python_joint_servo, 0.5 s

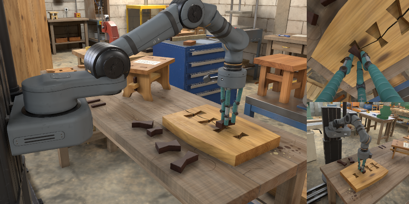R joints -2 -7 57 67 -18 65 -23, 683 77 86, 0 0 -100, -24 97 0, 28. Torso joints 799. Base. Camera 72 -774 534, 32 88 -35, 94 -34 0
arm.servo_j([-0.027, -0.129, 0.993, 1.177, -0.311, 1.140, -0.398])
arm.gripper.move(0.028)
torso.move(0.799)
base.move(0.000, 0.000, 0.000)

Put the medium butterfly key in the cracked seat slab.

arm.servo_j([-0.024, -0.139, 0.976, 1.260, -0.278, 1.051, -0.357])
arm.gripper.move(0.019)
